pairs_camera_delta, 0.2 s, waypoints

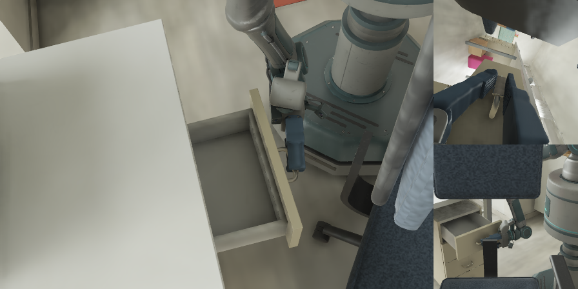R 158 39 900, 0 90 -43, -8 -43 -90, 17. Camera 1377, -10 -43 -90

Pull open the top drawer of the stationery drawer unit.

position x=+48 y=-11 z=+0 rotation rx=-0.1 ry=+0.0 rz=-0.6 grip=-17
